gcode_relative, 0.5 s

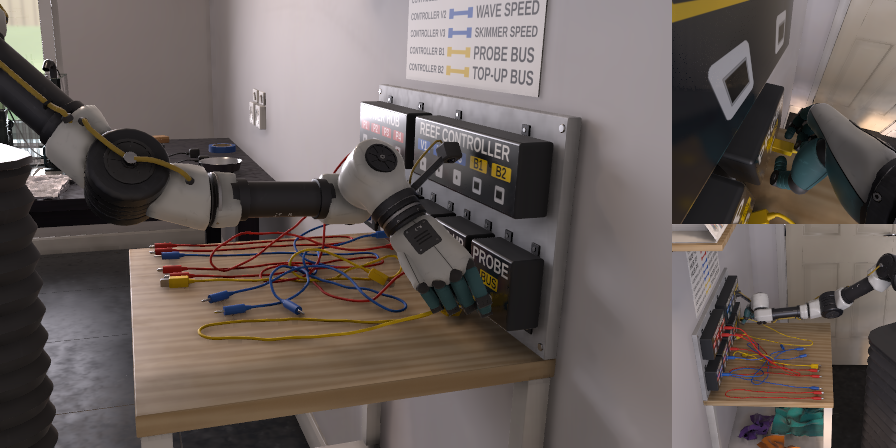R 450 -721 47, 43 -27 -86, -52 -85 0, 16, tips 17 25 107, 17 68 108, 6 44 68, -10 40 59, -22 40 54. Base. Camera -252 -1156 373, 69 68 -26, 70 -71 1

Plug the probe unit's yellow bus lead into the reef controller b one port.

G91 G1 X-29.9 Y18.0 Z35.3 A0.5 B-0.4 C0.4 S13.4
M100 (index) -0.4 -1.1 0.5
M100 (middle) 0.0 0.0 4.4
M100 (ring) 0.1 -0.4 3.0
M100 (little) 0.7 -0.7 2.8
